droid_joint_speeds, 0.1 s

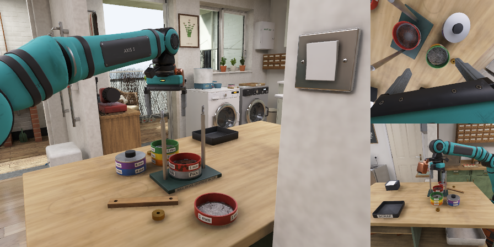R joints -6 30 50 0 100 -18, 928 91 192, 0 0 -100, -40 92 0, 110. Base. Camera 324 -435 342, 78 58 -23, 59 -81 -2

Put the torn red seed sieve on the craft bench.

[0.15, 0.01, -0.38, 0.00, 0.37, -0.15, 0.00, 0.000, 0.000, 0.00]
